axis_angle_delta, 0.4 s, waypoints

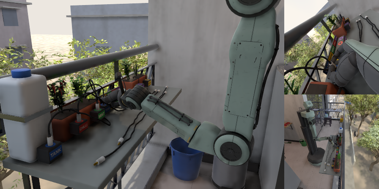R 651 62 62, 85 40 -33, 39 -92 -10, 0, tips 21 42 128, 25 68 131, 8 53 76, -14 51 68. Base. Camera -155 613 371, 68 -68 -28, -70 -71 0

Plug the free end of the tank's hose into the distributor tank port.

position: 0.0 0.2 -0.9; rotation: -0.17 0.04 0.98 7.0; thumb: 0.4 1.7 -0.9; index: 0.4 -1.8 -1.1; middle: 0.0 0.0 0.0; ring: 0.0 0.0 0.0
base: 0.0 0.0 0.0
